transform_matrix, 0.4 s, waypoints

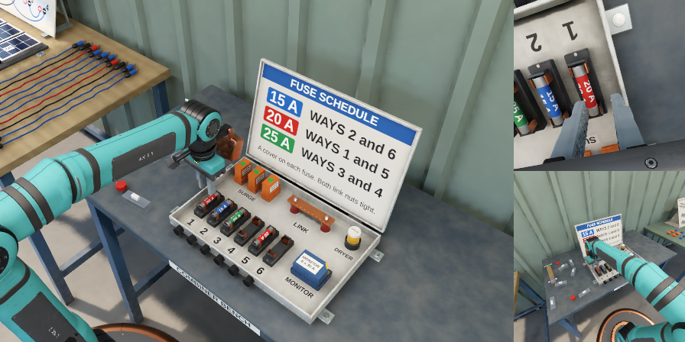R 492 -140 64, 0 0 -100, 40 92 0, 26. Camera -330 -598 1032, 67 26 -70, 35 -94 -1
matrix: -0.916 0.401 0.002 0.492 0.401 0.916 -0.002 -0.140 -0.003 -0.001 -1.000 0.064; gripper: 0.026

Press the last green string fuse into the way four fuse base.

matrix: -0.583 0.813 0.001 0.639 0.813 0.583 0.002 -0.053 0.001 0.003 -1.000 0.069
